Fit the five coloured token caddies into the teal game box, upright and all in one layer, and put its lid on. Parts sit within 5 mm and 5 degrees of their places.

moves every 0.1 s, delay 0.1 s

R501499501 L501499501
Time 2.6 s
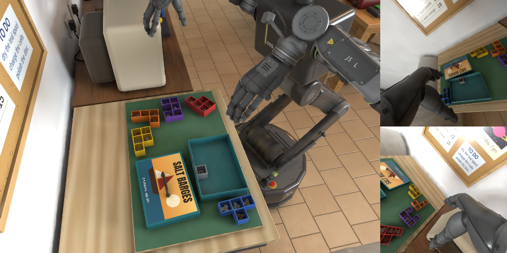C550 R484607448500600500413500450096t515488623i521606624m504606625r487607622l472604602e490585534 L540616371500600500587500550096t515512623i521394624m504394625r487393622l472396602e620600341

Rm500498500
Ri498500500m500481499r500489501l500498501
Ri496500500m500456485r500458494l502476507
Ri495500500m502445462r502437467l506446496
Rm502460457r503451448l507440468
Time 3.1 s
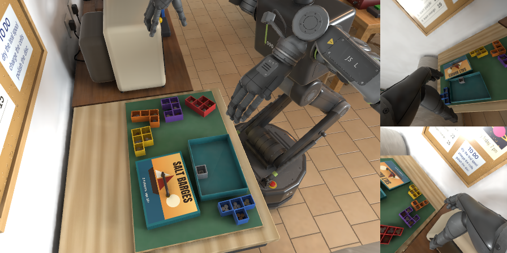C550 R484607448500600500413500450085t515488623i518605624m504571617r487575620l473588608e490585534 L540616371500600500587500550096t515512623i521394624m504394625r487393622l472396602e620600341

Ri498500500m502484470l505463455
Rl501490466
Rm500499494l500500486
Rm500500495r500500495l500501494
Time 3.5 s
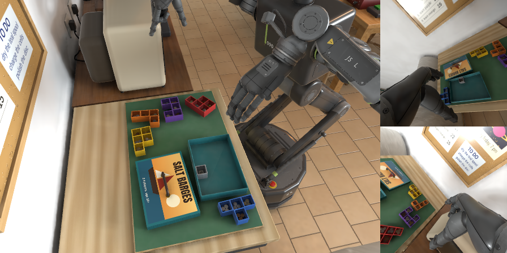C550 R484607448500600500413500450072t515488623i515605624m506544579r490540571l479538566e490585534 L540616371500600500587500550096t515512623i521394624m504394625r487393622l472396602e620600341

Rm500500497 B500503500
B501512500
B503524500
B504536500
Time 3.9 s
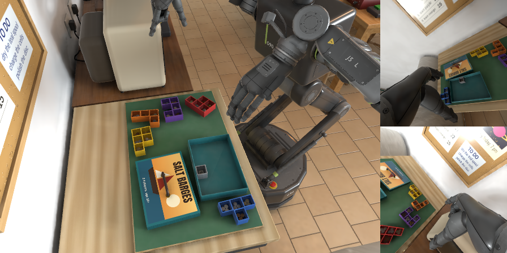C550 R485607447500600499413500450072t515488623i515606624m506544575r490540566l479539560e492585529 L541616369500600500587500550096t515512623i521394624m504394625r487393622l472396602e622600336

B505546500
B505553500
B506557500
B506559500
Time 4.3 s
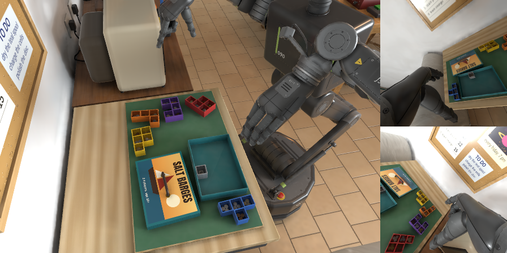C550 R494607426500600500413500450072t515488623i515606624m506544575r490540566l479539560e501585509 L550616349500600500587500550096t515512623i521394624m504394625r487393622l472396602e631600316

B506558500
B506555500
B505549500
B504540500
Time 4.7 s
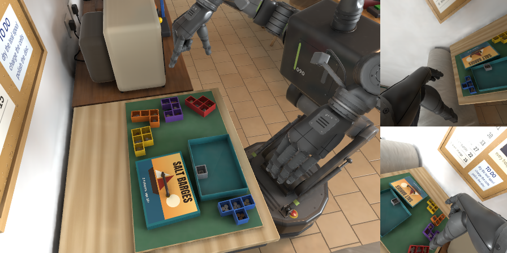C550 R504607403500600500413500450072t515488623i515606624m506544575r490540566l479539560e511585487 L560616325500600500587500550096t515512623i521394624m504394625r487393622l472396602e641600293

B503531500
B502520500
hold
hold
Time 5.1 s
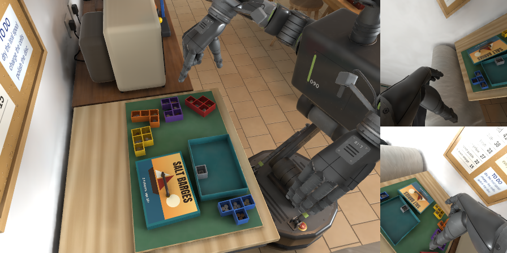C550 R509607392500600500413500450072t515488623i515606624m506544575r490540566l479539560e515585479 L565616314500600500587500550096t515512623i521394624m504394625r487393622l472396602e644599285

hold
hold
hold
hold
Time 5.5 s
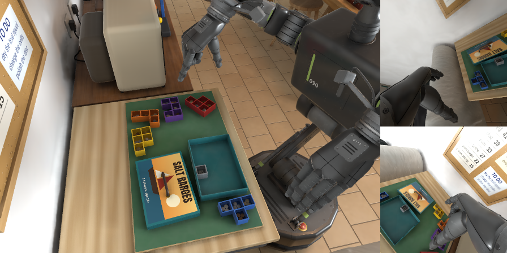C550 R509607393500600500413500450072t515488623i515606624m506544575r490540566l479539560e515585478 L564616316500600500587500550096t515512623i521394624m504394625r487393622l472396602e645600285

hold
hold
hold
R496503501500502500500t500505501i500495501 L503499497
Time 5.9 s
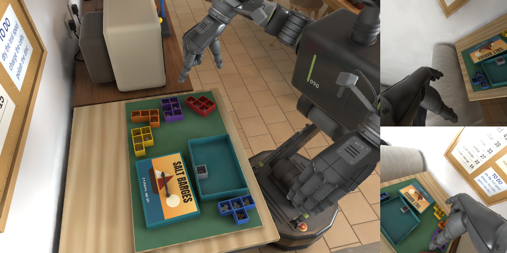C550 R509607392500600500413500450072t515488623i515606624m506544575r490540566l479539560e515585478 L565616315500600500587500550096t515512623i521394624m504394625r487393622l472396602e645600285

R491509501500505500500t500511502i500490502 L506499491
R483518500500511500500t500512501i500488501 L510499481
R477524500500517500500t500512500i500487500 L514499473
R472529500500523500500t500510500i500489500 L519499464
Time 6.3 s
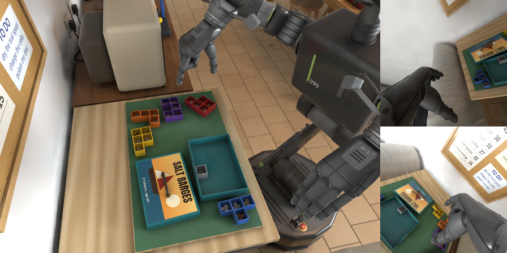C550 R504612392500600500408500460054t515500625i515593626m506544575r490540566l479539560e513587477 L567616310500600500587500550096t515512623i521394624m504394625r487393622l472396602e651602285

R470530499500526500500t500511500i500488500 L521498460
R470530499500529501500t500504500i500496500 L521498462
R472529500500530501500t501515499i501486499m500500498r500501498l500500498 L518499468
R473528501500530501500t500502500i500497500m500500499r500501500l501500500e499497477 L513499477499500500500
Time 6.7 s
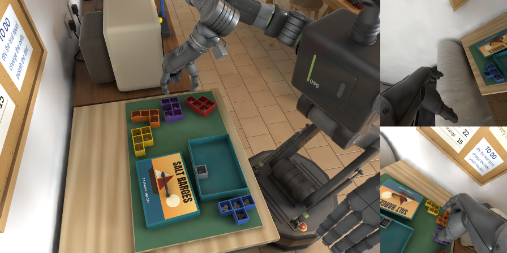C550 R493623392501600500400501492038t515510625i515581625m506544575r490540566l479539560e512590472 L574616296500600501587500550096t515512623i521394624m504394625r487393622l472396602e661606286

R473527501500530501500t499503500m500500501e502490477 L508499486
R474525501500530501500t499499500m500500501r500500501l500500501e503489474
R474526501500530500500e502495470
R474524500500530500500e501502469
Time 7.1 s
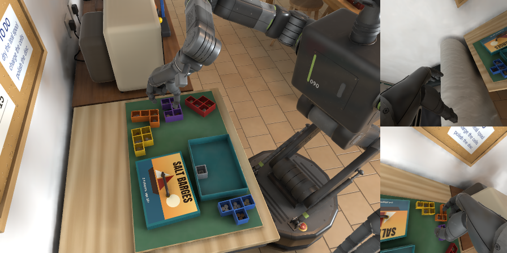C550 R480636391500600500408500539031t515515624i516578625m506544574r490541566l479539560e512587459 L578616288500600500587500550096t515512623i521394624m504394625r487393622l472396602e666607287

R474526501500530500500e502506466
R474527500500530501500e502510464 L500498501
R473528500500529501500e501519463
R473532500500529501500e502527461
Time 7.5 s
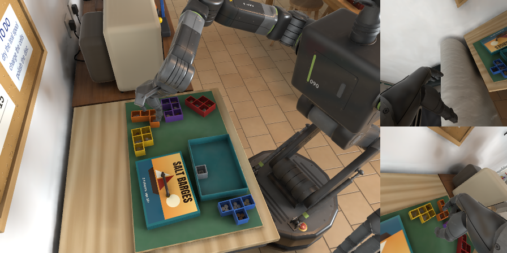C550 R469647391500600500433500574030t515516624i516578625m506544574r490541566l479539560e513592444 L578616288500600500587500550096t515512623i521394624m504394625r487393622l472396602e666608287

R475536501500528501500
R480536501500525501500
R486536501500520501500
R493528501499513501500
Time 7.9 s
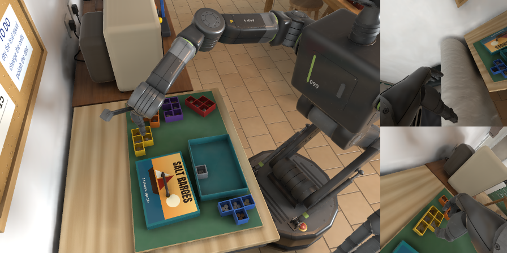C550 R460660391500600500462500592030t515516624i516578625m506544574r490541566l479539560e514602432 L578616288500600500587500550096t515512623i521394624m504394625r487393622l472396602e665608286

R498518501499507501500
R500508502
hold
R500499502500500500500
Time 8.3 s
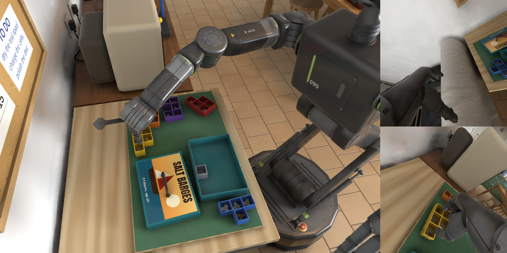C550 R458670390500600500474500597030t515516624i516578625m506544574r490541566l479539560e516610426 L578616288500600500587500550096t515512623i521394624m504394625r487393622l472396602e665608286

hold
hold
hold
hold
L501498502
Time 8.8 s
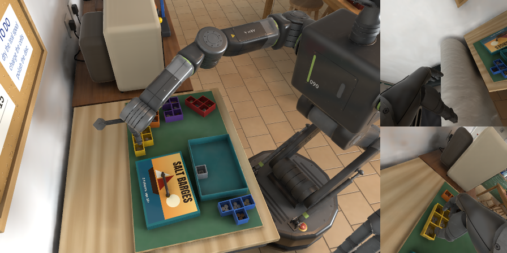C550 R458670391500600500474500597030t515516624i516578625m506544574r490541566l479539560e516610426 L578616288500600500587500550096t515512623i521394624m504394625r487393622l472396602e665608286

R501498502 L501497503
hold
R501498502
hold
hold
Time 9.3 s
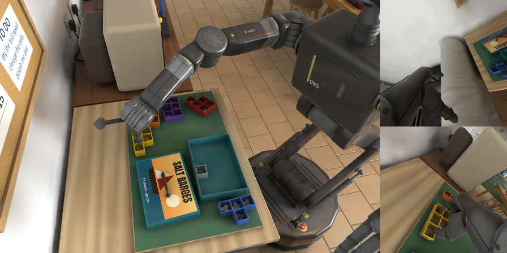C550 R458669391500600500474500597030t515516624i516578625m506544574r490541566l479539560e515610426 L578616289500600500587500550096t515512623i521394624m504394625r487393622l472396602e665608286

hold
R500500501
R500502501
R501504500
R501505500
R500505501
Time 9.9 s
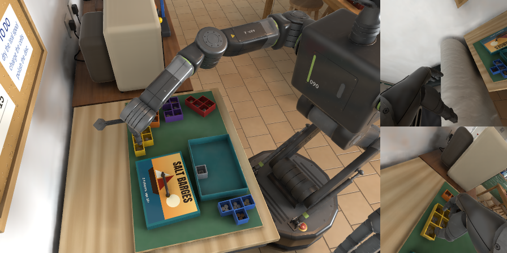C550 R458670390500600500474500597030t515516624i516578625m506544574r490541566l479539560e516611426 L578616289500600500587500550096t515512623i521394624m504394625r487393622l472396602e665608286

R500505502
R501505502
R501505501
R501505501
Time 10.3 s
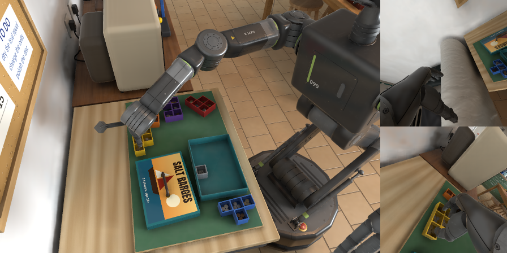C550 R458673390500600500474500597030t515516624i516578625m506544574r490541566l479539560e516613425 L578616289500600500587500550096t515512623i521394624m504394625r487393622l472396602e665608286

R501504501
R500504502
R500504502
R500505502
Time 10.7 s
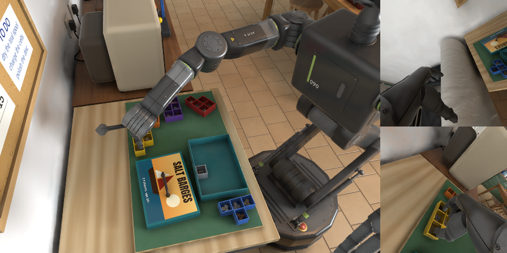C550 R458675390500600500474500597030t515516624i516578625m506544574r490541566l479539560e516614425 L578616289500600500587500550096t515512623i521394624m504394625r487393622l472396602e665608286

R501505501
R501505501
R501504501
R501499501
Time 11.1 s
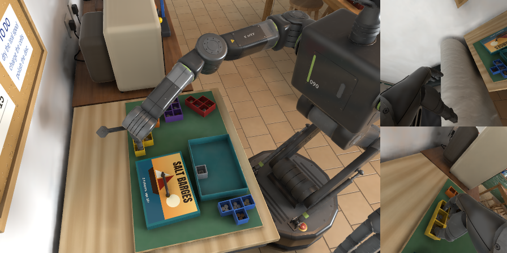C550 R458677390500600500474500597030t515516624i515578625m506544574r490541566l479539560e516615425 L578616289500600500587500550096t515512623i521394624m504394625r487393622l472396602e665608286

hold
Ri499500500
hold
hold
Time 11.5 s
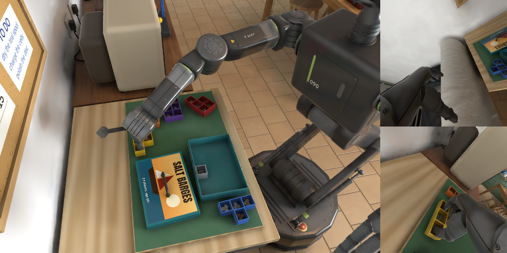C550 R458677390500600500474500597031t515516624i515578625m506544574r490541566l479539560e516615424 L578616289500600500587500550096t515512623i521394624m504394625r487393622l472396602e665608286

hold
Rt500501500i500499500
R500498502t500506500i500494500
Rt500512500i500488500
Rt500512500i500488500
R501498501t501501499i501498499m500500499r500500499l500500499
Rt501504498i502495498m500500497r500500497l501500497
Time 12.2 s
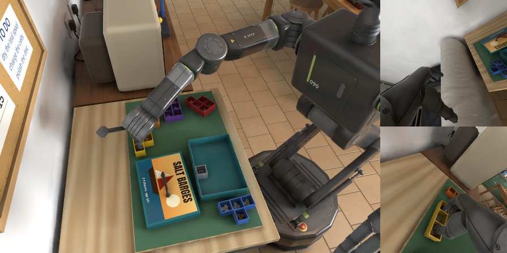C550 R458677390500600500474500597020t515523625i514571626m506544574r490541566l479539560e516615425 L578616289500600500587500550096t515512623i521394624m504394625r487393622l472396602e665608286

Rt501505498i501494498
Rt500508499i500492499m500500497r500500497l501501497
Rm500500497r500500497l501500497
Rm500500497l500500498
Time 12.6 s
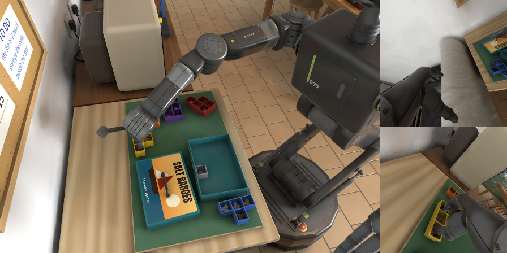C550 R458677390500600500474500597019t515523624i515571625m506544571r490540563l479540556e516615425 L578616289500600500587500550096t515512623i521394624m504394625r487393622l472396602e665608286

Rt501508499m500500497r500500497l500500498
Rm500500497l500500498
R501496502m500500497r500500497l500501498
R501490502
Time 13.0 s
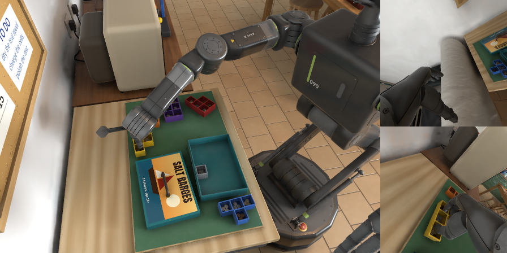C550 R458677390500600500474500597019t515523624i515571625m506544567r491540559l479539553e516614425 L578616289500600500587500550096t515512623i521394624m504394625r487393622l472396602e665608286

R501478501500499500500i501492498m500500497r499501498l500501498
R502465500500497500500
R511461494500492499500
R527469484500485499500m500501499r500501499l500501499
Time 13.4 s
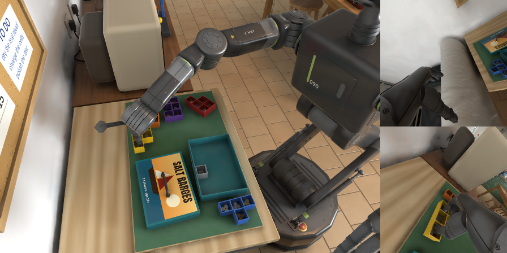C550 R459667390500600500471500596019t515523624i515571625m506544563r490541557l479541551e515607428 L578616289500600500587500550096t515512623i521394624m504394625r487393622l472396602e665608286

R539481475500479499500
R542491473500476499500
R540497474501474499500t500508498r500502499
R538499474501473499500
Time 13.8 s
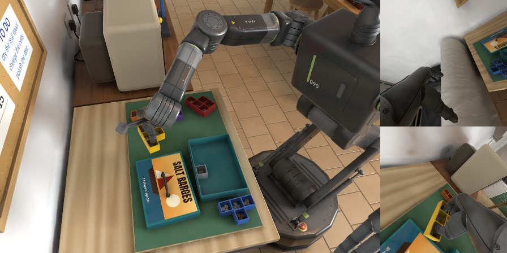C550 R474660380501600501444500583020t515523624i515571625m506545563r490542556l478542551e515599432 L578616289500600500587500550096t515512623i521394624m504394625r487393622l472396602e665608286

R537499475501472499500
R536499476500473499500
R537499477500472499500
R537499476501472499500
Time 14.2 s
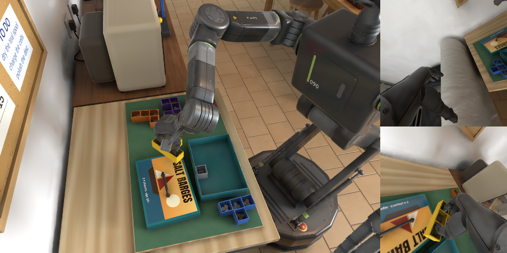C550 R489661369501600502416499555020t515523624i515571625m506545563r490543556l478542551e516595431 L578616289500600500587500550096t515512623i521394624m504394625r487393622l472396602e665608286

R536498476501473500500
R537499475501473500500
R538499475501474499500
R540500474500474499500
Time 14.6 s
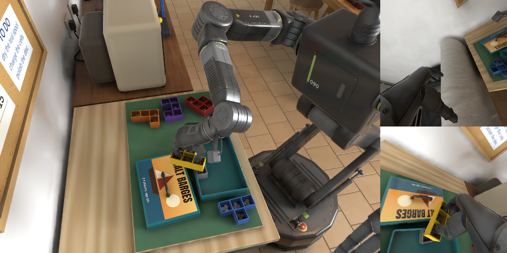C550 R504661359500600504402499518020t515523624i515571625m506545563r490543556l478542551e518593428 L578616289500600500587500550096t515512623i521394624m504394625r487393622l472396602e665608286

R540503474500476500500
R537508476500480500500
R527512482500486500500
R515514491500492500500
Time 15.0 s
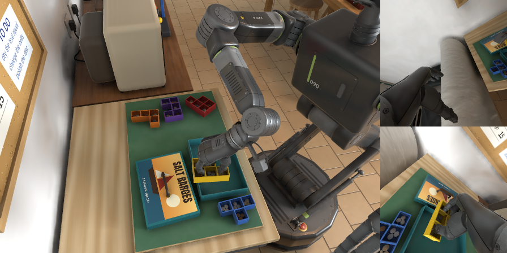C550 R520663348498600505401499487020t515523624i515571625m506545563r490543556l478542551e521594421 L578616289500600500587500550096t515512623i521394624m504394625r487393622l472396602e665608286

R506511498500497500500
hold
hold
hold
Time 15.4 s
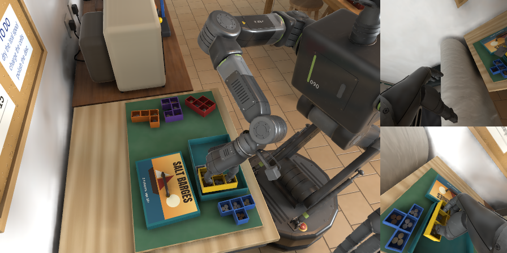C550 R522667346498600505402499482020t515523624i515571625m506545563r490543556l478542551e522595420 L578616289500600500587500550096t515512623i521394624m504394625r487393622l472396602e665608286

R500499501
R501500501501499500500
R501501500502499499500
R501502500502499499500
hold
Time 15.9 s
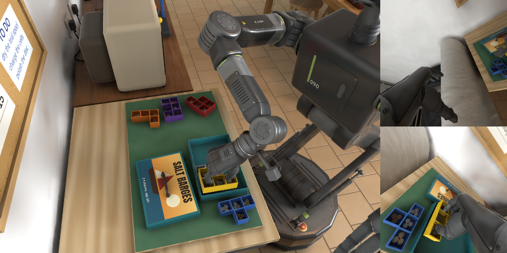C550 R523667346499600506402500481020t515523624i515571625m506545563r490543556l478542551e522596420 L578616289500600500587500550096t515512623i521394624m504394625r487393622l472396602e665608286

R500502502
R500503502
R500504501
R500504501
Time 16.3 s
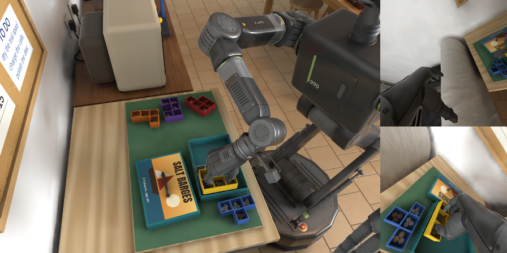C550 R523669346499600507402500481020t515523624i515571625m506545563r490543556l478542551e522597419 L578616289500600500587500550096t515512623i521394624m504394625r487393622l472396602e665608286

R500505501
R500505501
R500504500
R499504500
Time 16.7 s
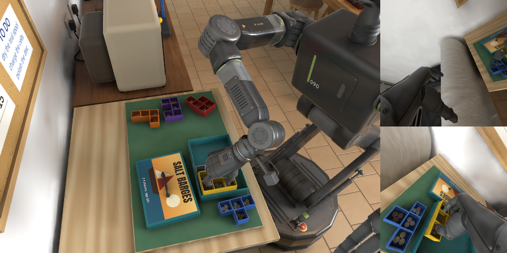C550 R522671346499600507402500481020t515523624i515571625m506545563r490543556l478542551e522598419 L578616289500600500587500550096t515512623i521394624m504394625r487393622l472396602e665608286

R499504500
R499504500
R499504501
R500504501
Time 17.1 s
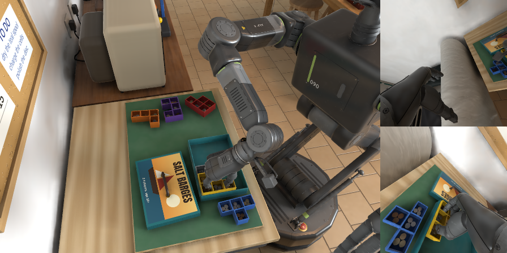C550 R522673346499600507402500481020t515523624i515571625m506545563r490543556l478542551e522599418 L578616289500600500587500550096t515512623i521394624m504394625r487393622l472396602e665608286

R500505501
R500504501t499508499
R500503501
hold
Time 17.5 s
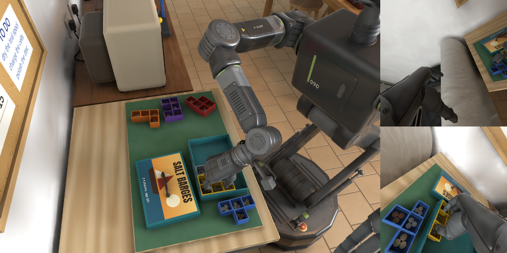C550 R522676345499600507402500481020t515523624i515571625m506545563r490543556l478542551e522601418 L578616289500600500587500550096t515512623i521394624m504394625r487393622l472396602e665608286

hold
R501498501t500507498
Rt500503500i501497500
Rt500499500i500501500
Rt500499500
Rt500498500i500501500
Rt500498500i500502500
Rt500496500i500504500
Rt500495500i500505500m500499505r500498504l500499504
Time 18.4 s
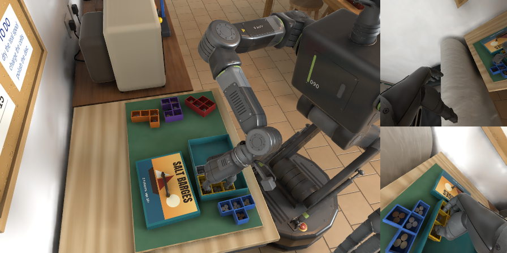C550 R522676345499600507402500481024t515520624i515573625m506545563r490543556l478542551e522601418 L578616289500600500587500550096t515512623i521394624m504394625r487393622l472396602e665608286

Rm500499506l500499503
Rm500500506r500498507l501498505
R500495502m500500506r500499504l500500503
R500489502m500500505r500500504l500500503
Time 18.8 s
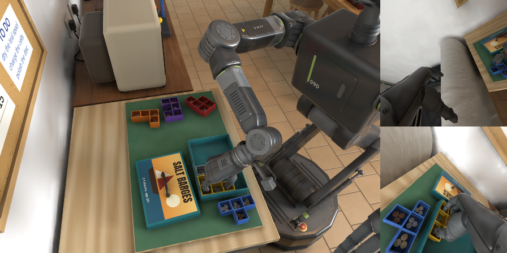C550 R522676345499600507402500481030t514516624i515578625m506544569r490541562l478540555e522600418 L578616289500600500587500550096t515512623i521394624m504394625r487393622l472396602e665608286

R499479506500502500500m500500504r500500502l500500503
R499468514500505500500r500500502l500500502
R497468529499508500500r500500502
R494477547499512500500l501500501
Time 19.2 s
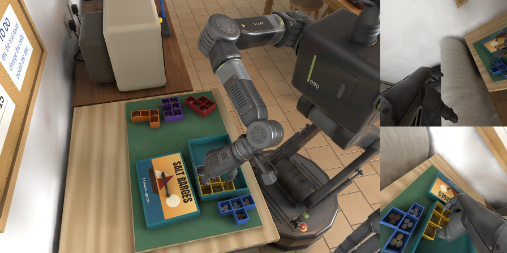C550 R521667349499600507401500485030t515516624i515578625m506544574r490541565l478540558e520594423 L578616289500600500587500550096t515512623i521394624m504394625r487393622l472396602e665608286

R492488559499516500500r500499501
R491495564499519500500e486491541
R492499563499520500500l500499501e488493541
R492500562499520500500e490495541
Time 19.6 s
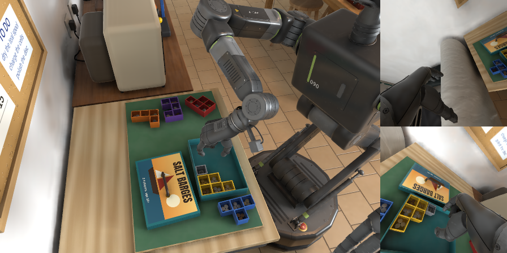C550 R518662372500600505400500508030t515516624i515578625m506544574r490540566l479540559e514590440 L578616289500600500587500550096t515512623i521394624m504394625r487393622l472396602e665608286

R492500562499521500500
R492500562499521500500
R492500562499521500500
R492500562499521500500e501496546
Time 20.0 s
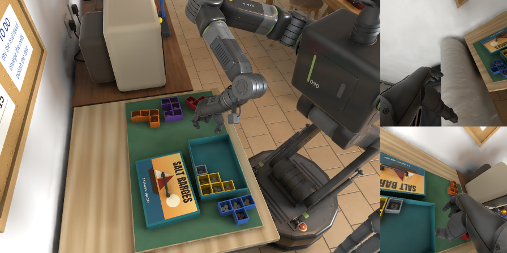C550 R514662397501600502407500536030t515516624i515578625m506544574r490540566l479539560e511590459 L578616289500600500587500550096t515512623i521394624m504394625r487393622l472396602e665608286

R492501563500520500500e506489547
R492501564500519501500
R493505560500516501500
R494514553500513500500
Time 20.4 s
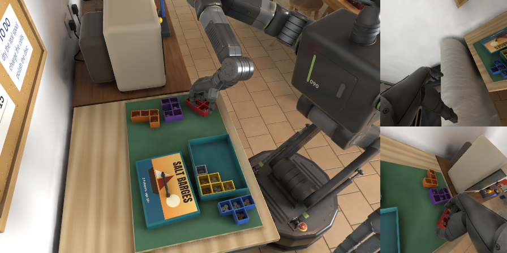C550 R511662419500600500418500558030t515516624i515578625m506544574r490540566l479539560e513587475 L578615289500600500587500550096t515512623i521394624m504394625r487393622l472396602e665608286

R496518536500509500500
R498518519500505500500
R500512506
R500505502
